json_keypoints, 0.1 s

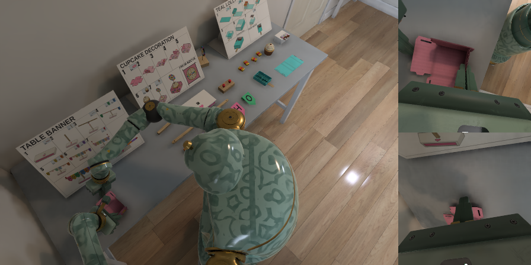R 627 -28 15, 19 28 -94, -53 -78 -34, 0. L 532 62 27, -23 -35 -91, -83 56 0, 1. Base. Camera 179 264 1096, 4 -51 -86, -100 -9 0
{"right": {"points": [604.7, -61.8, 127.3, 632.8, -20.0, 17.9, 622.2, -35.5, 11.1]}, "left": {"points": [560.0, 104.2, 136.2, 523.3, 68.1, 27.4, 540.8, 56.2, 27.5]}, "base": [0.0, 0.0, 0.000]}

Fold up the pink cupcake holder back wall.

{"right": {"points": [596.4, -55.8, 124.7, 623.8, -13.8, 15.2, 613.2, -29.4, 8.4]}, "left": {"points": [560.2, 104.2, 134.6, 524.0, 67.7, 25.7, 540.5, 56.4, 25.8]}}
